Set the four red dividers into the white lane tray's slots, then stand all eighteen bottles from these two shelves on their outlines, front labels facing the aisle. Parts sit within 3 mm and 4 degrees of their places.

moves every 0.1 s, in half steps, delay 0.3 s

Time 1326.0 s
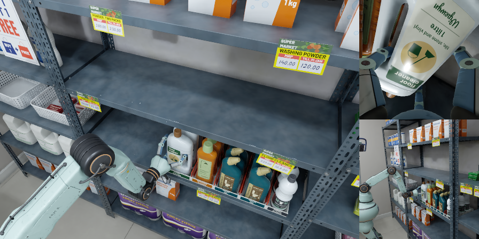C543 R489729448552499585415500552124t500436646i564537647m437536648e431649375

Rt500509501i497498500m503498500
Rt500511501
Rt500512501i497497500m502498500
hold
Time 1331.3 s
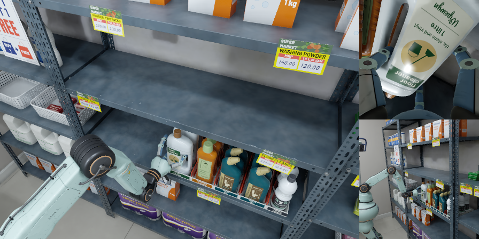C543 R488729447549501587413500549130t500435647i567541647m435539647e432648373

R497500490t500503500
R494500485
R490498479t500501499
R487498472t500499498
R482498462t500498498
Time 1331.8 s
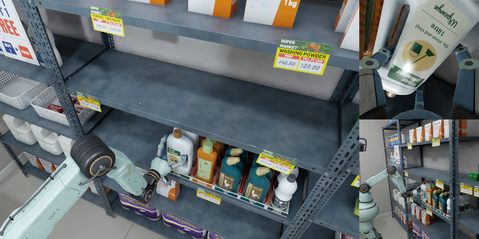C543 R488729446549501587413500549132t500437648i568541647m432540647e432648373

R477498455t500499499i500499500
R473498451t500498500i501499500m499500500
R473496451t500497501
R483498468
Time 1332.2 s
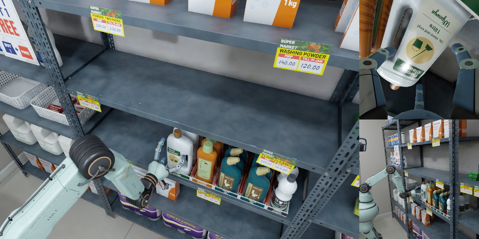C543 R485729440549501587413500549132t500437646i568541647m432541647e432646371

Rt500498500
R500500502t500499500
Rt500499500
hold
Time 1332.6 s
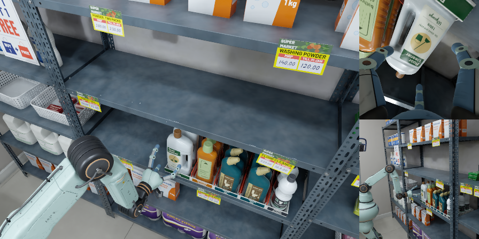C543 R480728430549501587413500549135t500433647i569541647m431541647e433643367

hold
hold
R500500500503500506500t500495500i496497500m503498499
R498500498508500515500
R498500498512500521500m503498499
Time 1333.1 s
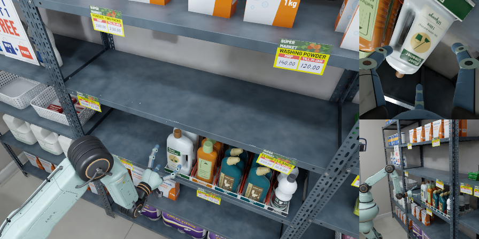C543 R480728430549501587413500549136t500432647i569541647m431541647e433643367

R500500498515498528500i498498500m503498500
R500500498517498530500t500504501i494496502m506496502
R500502496517500532500t500499500i500499500m501499500
R500502496519500532500t500506501i492495502m509494502
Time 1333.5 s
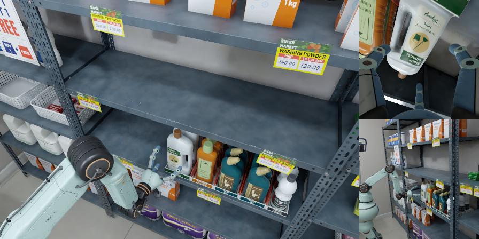C543 R479728430549501587413489548133t500427647i565538647m434539647e433643367

R498500496519500530500t500498499i502501499m498501499
R498500496517500530500t500504501i494497501m505497501
R500500498517498532500t500496499i504503498m496502498
R500500498517498532500i503502499
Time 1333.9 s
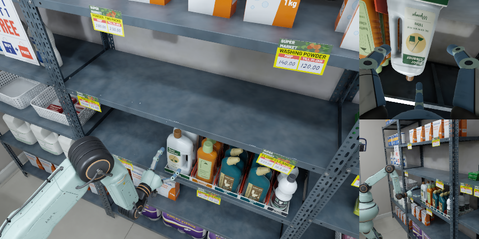C543 R479728429548501588419462544126t500429647i562535648m439536648e434643367

R500500496517500532500m496502499
R498500496517500530500
R498500498517498530500
R500502498517498532500
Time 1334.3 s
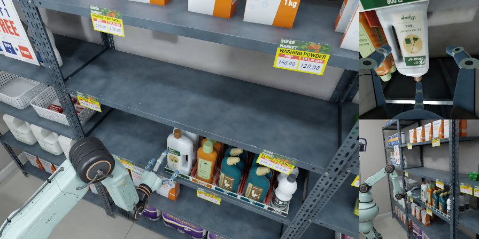C543 R479728429547501588431438537126t500428647i561535647m439535647e434643366

R500502498517500532500
R498500498517500532500
R498500498517498532500
R500500496517498532500
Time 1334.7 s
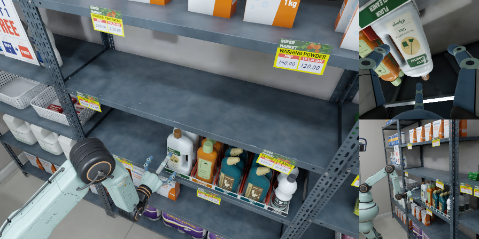C543 R479728428546501589448419527130t500427646i563536647m437536647e435643366

R500502496517500532500
R500502496517500532500
R498500498517498532500
R500500496517498532500
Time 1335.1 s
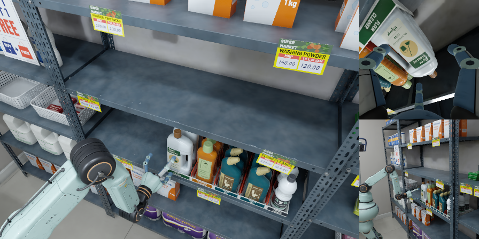C543 R479729427545501589470406516130t500427646i563536647m437536647e435643365

R500500496517500532500
R500500498517500532500
R498500498515498532500
R498502496515498532500
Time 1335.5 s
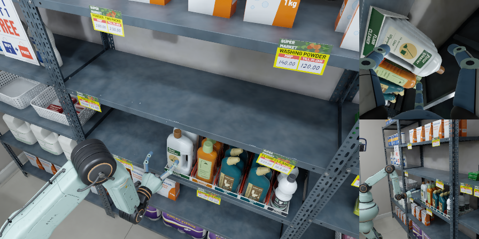C543 R479729427544501590495400503130t500427646i563536647m437536647e436644365

R500502496517500532500
R500500498517500532500
R498500498515498532500
R498500498515498532500
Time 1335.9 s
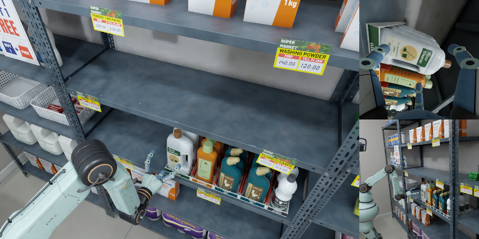C543 R479729426544501590520402491130t500427646i563536647m437536647e436644364

R500500498517500532500
R500500496517500532500
R500502496515498532500
R500502496515498532500
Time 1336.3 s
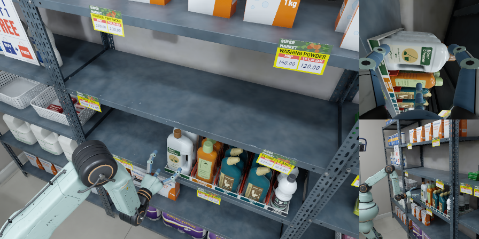C543 R478729425543501590543412480130t500427646i563536647m437536647e437644363

R500500498515498532500
R498500498515498532500
R498500498516500534500
R498502496516500534500
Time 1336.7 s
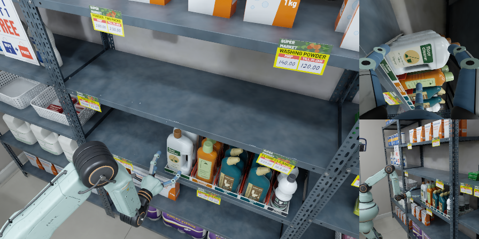C543 R479729425542500591563428471130t500427646i563536647m437536647e437644363

R500502496515498532500
R500500498515498532500
R500500498515498532500
R498502498515498532500
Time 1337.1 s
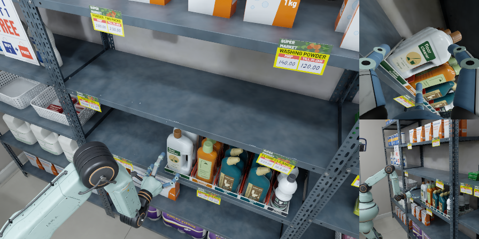C543 R478729424541500591579451464130t500427646i563536647m437536647e438644362

R498502496514500534500
R500500496513500532500
R500500498513498528500
R500500498510498521500
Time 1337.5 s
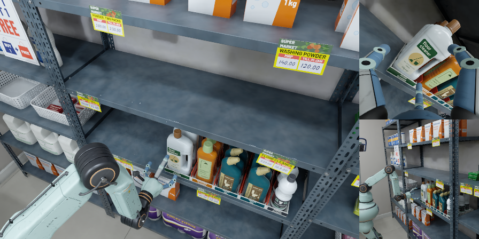C543 R478729423540500592589476461130t500427646i563536647m437536647e438644362

R500500498506500515500
hold
hold
R500500500500500500500
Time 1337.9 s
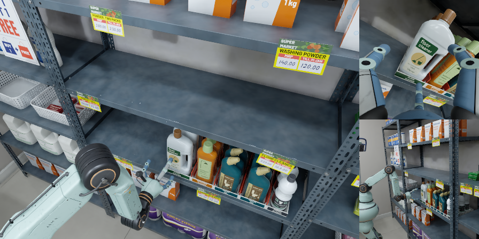C543 R478730423539500592592499461130t500427646i563536647m437536647e439645361

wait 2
B500497500
B500492500
B500486500
B500480501
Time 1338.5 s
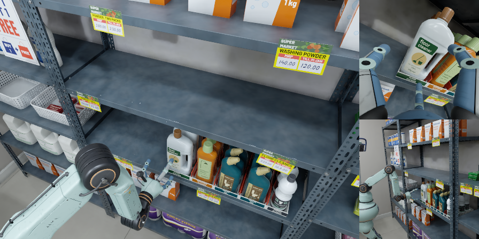C543 R478730423539500592592503461130t500427646i563536647m437536647e439644361

B500475501
B500471501
B500468501
B500467501
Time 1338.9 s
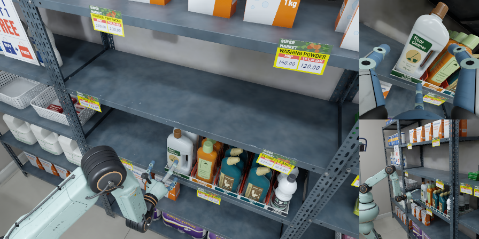C543 R484730420539500592592503461130t500427646i563536647m437536647e444644359

B500466501
B500466501
B500466501
B500468501
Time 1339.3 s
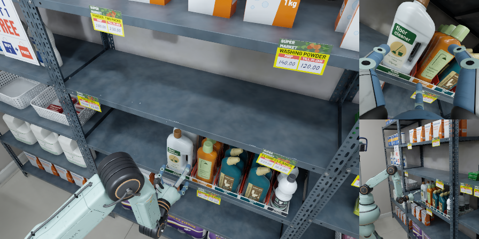C543 R497730414539500592592503461130t500427646i563536647m437536647e456644353

B500471501
B500475501
B500480500
B500485500
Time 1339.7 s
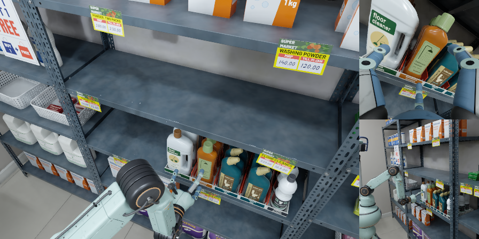C543 R510730408539500592592503461130t500427646i563536647m437536647e470644347

B500490500
hold
hold
hold
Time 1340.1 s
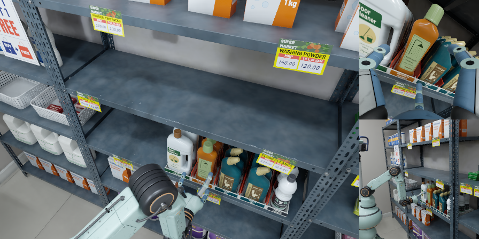C543 R518730405538500592592503462130t500427646i563536647m437536647e478644344

R510500503
R522500502500502500500
R516500502
hold
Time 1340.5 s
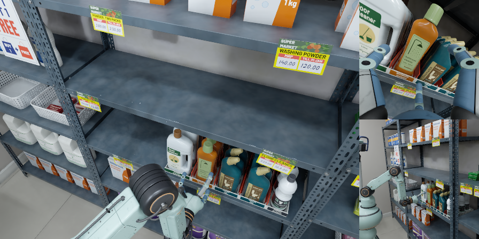C543 R518730405538500592592503462130t500427646i563536647m437536647e479644343

hold
R500500500
hold
hold
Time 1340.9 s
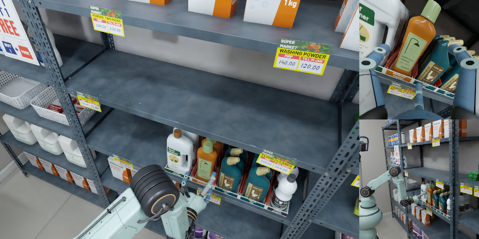C543 R521730406539500592592503461130t500427646i563536647m437536647e480645343

hold
R508500523
R515500544
R522500557
R523500563
R522502559
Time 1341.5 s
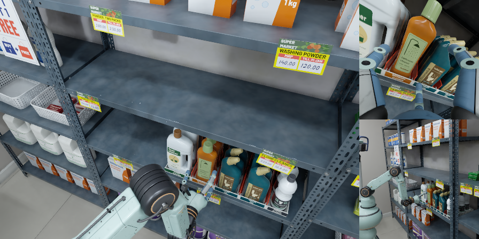C543 R522729409539500592592503461130t500427646i563536647m437536647e479645344

R520502553
R519500546
R514500536
R508500519
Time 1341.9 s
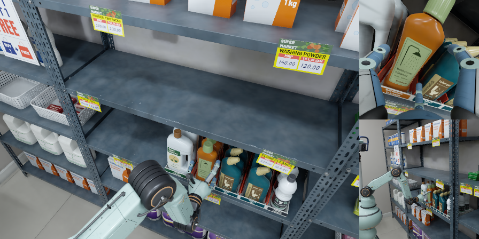C543 R527730422539500592592503461130t500427646i563536647m437536647e477648349

hold
hold
hold
hold
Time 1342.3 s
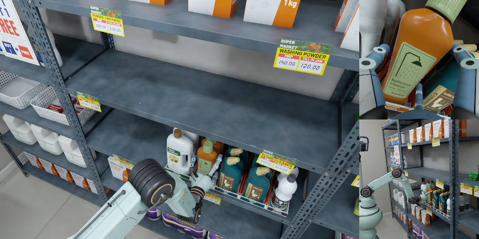C543 R530730428539500592592503461130t500427646i563536647m437536647e477650352

hold
R502500500
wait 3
Rt500517502i488493501m513493501
Ri486492502m515491502
Rt500516501i486492501m514492501
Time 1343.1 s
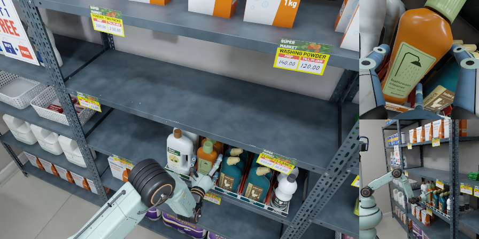C543 R530730428539500592592502461130t500427646i563536647m437536647e477650352

Rt500514500i489494500m511494500
Rt500516500i489493499m510494499
Rt500518500i488490499m511492499
Rt500521498i487487498m512489498
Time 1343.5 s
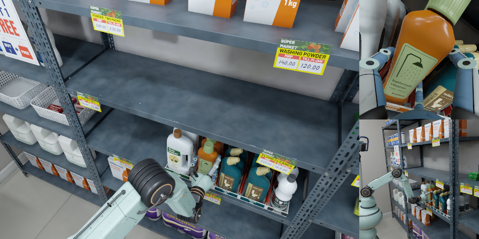C543 R530730428539500592592502461103t500439648i551530648m450529648e477650352

Rt500524497i487484498m513486498
Rt500526497i486481498m513483498
Rt500529496i486479497m514479497
hold
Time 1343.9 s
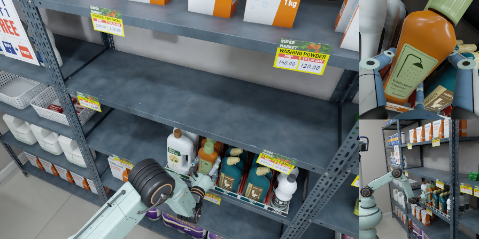C543 R530730428539500592592503461094t500443648i545529647m455529647e477650352

hold
R500492498
R500486498
Rt500514497i496494499m505493499
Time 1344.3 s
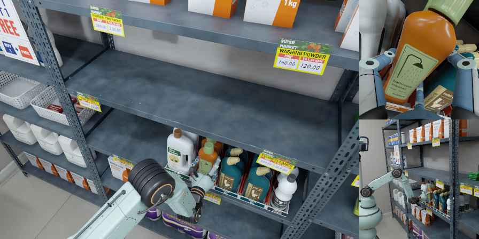C543 R530730428539500592592502461092t500443648i545528647m455528647e477650352

R500494500t500520496i494491499m507490499
R500496500t500524496i493487498m510487498
Rt500531495i493482498m512484498
Rt500534494i492477497m514481497
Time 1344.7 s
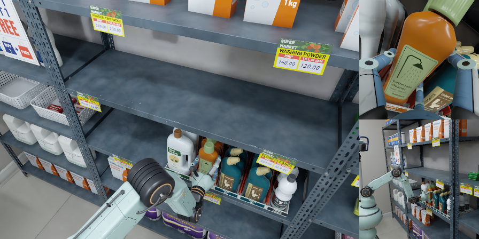C543 R530728428539500592592502461092t500443647i544529647m455528647e476649352

Ri489476497m514479497
hold
hold
R498494500
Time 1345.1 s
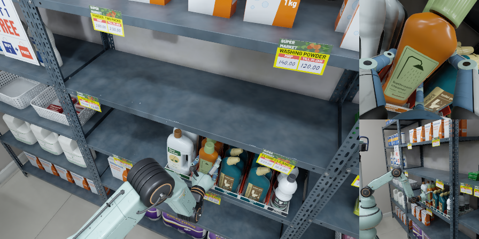C543 R530728428539500592592502461091t500444646i543529646m455528646e476649352

R498488500
R498482500
R496474498
R493462491498502498500
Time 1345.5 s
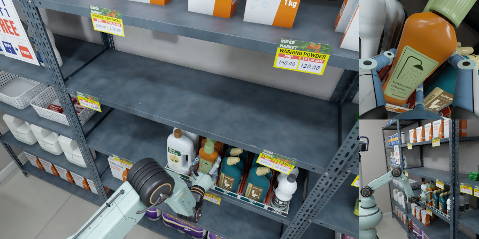C543 R530727428539500592592502461091t500444646i543529646m455528646e476649352

R488452485
R474452481500500498500
R460460478
R448470480500498500500
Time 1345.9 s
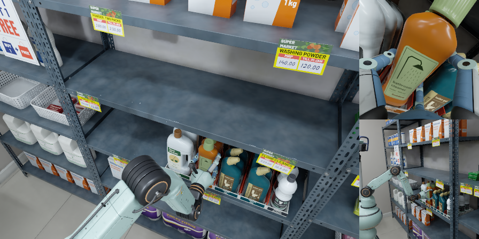C543 R529721427540500592592501460091t500444646i543529646m455528646e474644350

R439476487
R434486495
R431494503
R430500510
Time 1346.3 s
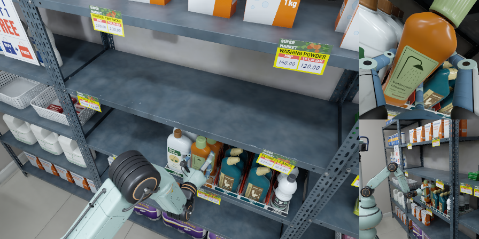C543 R519713423540500592592500460091t500444646i543529646m455528646e468634347

R428502516
R427506522500498500500
R429508526
R430508531
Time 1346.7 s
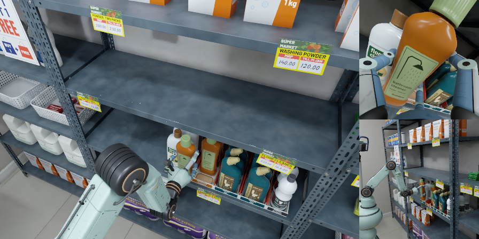C543 R504713424540500592592500460091t500444646i543529646m455528646e460630349

R432508535
R434508537
R437510539
R445508544
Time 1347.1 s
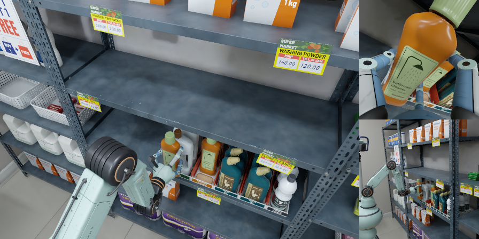C543 R488714430539500592592500461091t500444646i543529646m455528646e452630356

R450508549
R462508554
R476508558
R489508563
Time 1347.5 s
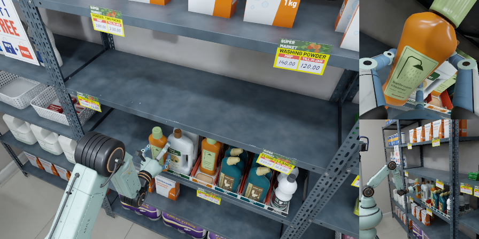C543 R477717439539500592592500461091t500444646i543529646m455528646e443633363

R501510568
R512510572
R518510574
R522508579
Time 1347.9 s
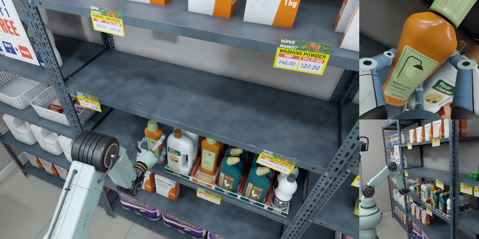C543 R471719454539500592592500461091t500444646i543529646m455528646e438637369

R526508579500498500500
R528510579
R530510578
R528508575
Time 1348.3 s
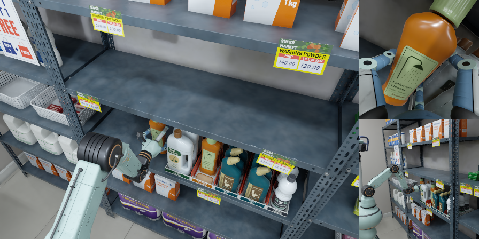C543 R474722469539500592592500461091t500444646i543529646m455528646e438644374

R528508572500498502500
R522512555
R516516534
R508518517
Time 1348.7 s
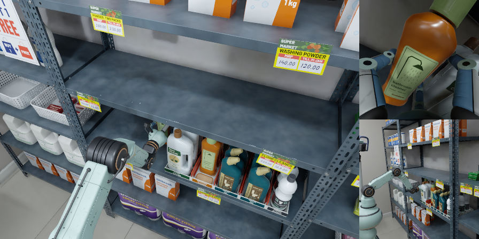C543 R480724487538500592592500462091t500444646i543529646m455528646e440655380

R504516504
R500508498
hold
hold
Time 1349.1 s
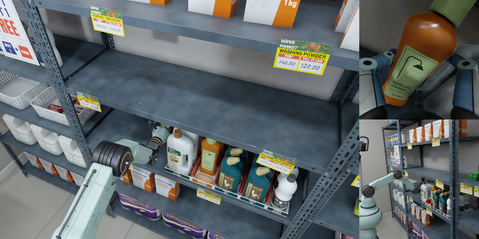C543 R484729496538500593593500462091t500444646i543529646m455528646e442664383

R500498500
hold
hold
hold
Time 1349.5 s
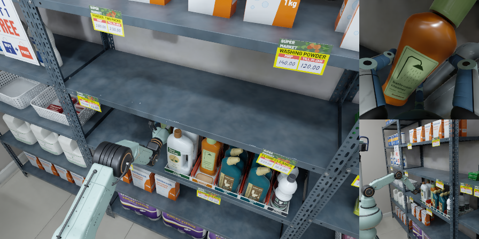C543 R484730495537500593593500463091t500444646i543529646m455528646e442665383

hold
hold
R500496498
hold
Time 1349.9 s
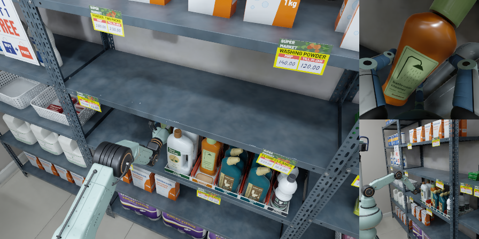C543 R484730496537500593593500463091t500444646i543529646m455528646e442665383

hold
hold
R500500500
R500502500
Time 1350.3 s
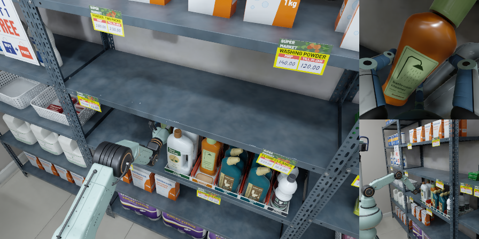C543 R484730495537500593593500463091t500444646i543529646m455528646e442665383

hold
hold
hold
hold
